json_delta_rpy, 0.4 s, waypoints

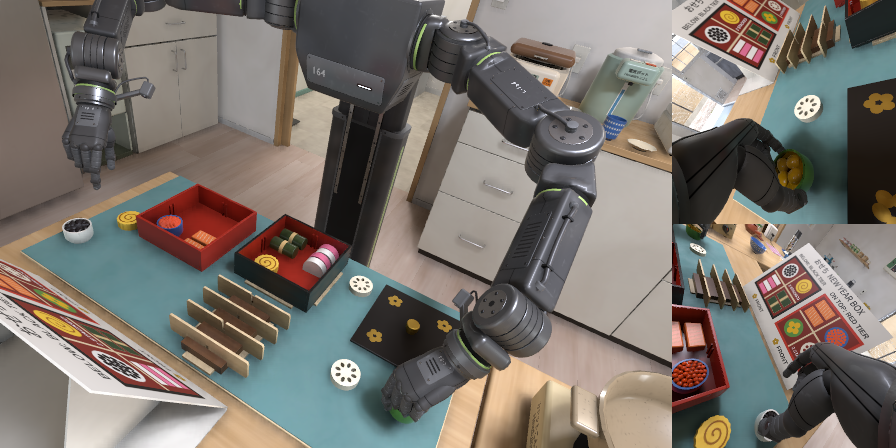R 561 -229 872, 0 0 -100, 82 57 0, 37, tips 12 5 105, 12 73 105, 5 37 62, -8 34 55, -18 33 50. L 564 401 758, -6 6 -100, -71 70 8, 30, tips 13 -10 104, 13 -68 106, 5 -37 62, -8 -34 55, -18 -33 49. Base. Camera 927 381 1281, -75 -31 -59, -48 86 17

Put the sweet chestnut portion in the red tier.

{"right": {"position": {"x": 0.4, "y": -0.1, "z": -0.6}, "rotation": {"roll": -0.2, "pitch": -0.1, "yaw": 0.0}, "thumb": {"thumb_x": 0.0, "thumb_y": 0.1, "thumb_z": 0.0}, "index": {"index_x": 0.0, "index_y": -0.7, "index_z": 0.0}, "middle": {"middle_x": 0.0, "middle_y": 0.1, "middle_z": -0.6}, "ring": {"ring_x": 0.0, "ring_y": 0.0, "ring_z": 0.1}, "little": {"little_x": 0.3, "little_y": 0.0, "little_z": 0.0}}, "left": {"position": {"x": -3.8, "y": -14.5, "z": 10.8}, "rotation": {"roll": -0.3, "pitch": 0.1, "yaw": -0.5}, "grip": 0.18, "thumb": {"thumb_x": 0.0, "thumb_y": -4.5, "thumb_z": 0.0}, "index": {"index_x": 0.0, "index_y": 3.7, "index_z": 0.0}, "middle": {"middle_x": 0.0, "middle_y": 0.0, "middle_z": -2.3}, "ring": {"ring_x": 0.1, "ring_y": -0.9, "ring_z": -2.7}, "little": {"little_x": 0.4, "little_y": -1.0, "little_z": -2.0}}, "base": {"forward": 0.0, "left": -0.2, "turn_left": 0.0}}
